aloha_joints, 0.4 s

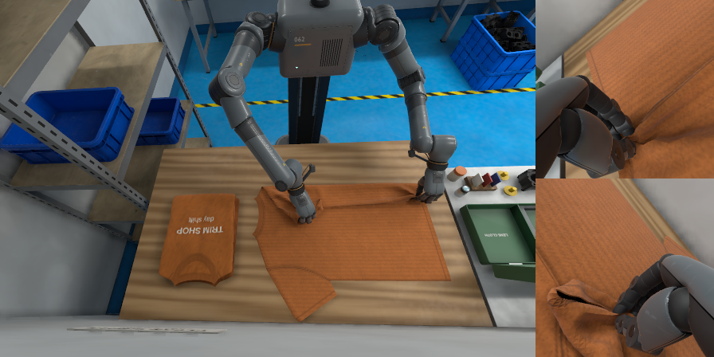R joints 88 38 -115 73 -105 19 -131, 619 -46 25, -1 0 -100, 90 43 -1, 0, tips 17 47 119, 25 60 124, 6 57 124, -13 53 121. L joints -2 41 -5 101 34 -57 13, 542 409 22, 0 -2 -100, -100 0 0, 0, tips 17 -43 121, 24 -58 125, 6 -57 125, -13 -52 121. Torso joints 651. Base. Camera 963 -119 957, -48 -8 -87, -2 100 -8
[-0.043, 0.716, -0.085, 1.769, 0.595, -0.987, 0.223, 0.00, 0.017, -0.043, 0.121, 0.024, -0.058, 0.125, 0.006, -0.057, 0.125, -0.013, -0.052, 0.121, 1.528, 0.659, -2.015, 1.275, -1.840, 0.338, -2.290, 0.00, 0.017, 0.047, 0.119, 0.025, 0.060, 0.124, 0.006, 0.057, 0.124, -0.013, 0.053, 0.121, 0.651, 0.000, 0.000, 0.000]

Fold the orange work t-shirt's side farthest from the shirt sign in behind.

[0.007, 0.714, -0.099, 1.718, 0.604, -0.985, 0.213, 0.18, 0.017, -0.028, 0.123, 0.025, -0.062, 0.124, 0.006, -0.061, 0.124, -0.014, -0.061, 0.121, 1.526, 0.653, -2.008, 1.240, -1.773, 0.343, -2.357, 0.00, 0.022, 0.074, 0.103, 0.023, 0.037, 0.114, 0.006, 0.046, 0.118, -0.013, 0.053, 0.121, 0.651, 0.000, 0.000, 0.000]
